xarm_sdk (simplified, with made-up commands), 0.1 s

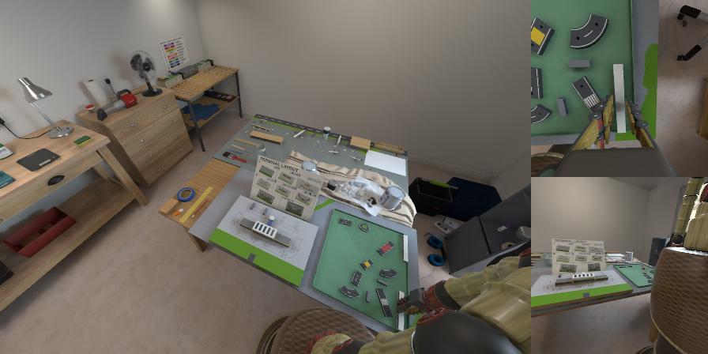R 259 -385 66, 0 0 -100, -35 -93 0, 26. Base. Camera 54 195 1053, 68 8 -73, 12 -99 0
arm.set_servo_cartesian([259.2, -385.1, 65.6, -179.9, 0.0, -20.8])
arm.set_gripper_position(165)
base.move(0.0, 0.0, 0.0)

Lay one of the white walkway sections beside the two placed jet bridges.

arm.set_servo_cartesian([260.0, -385.9, 63.0, -179.9, 0.0, -20.8])
base.move(0.2, 0.2, 0.0)
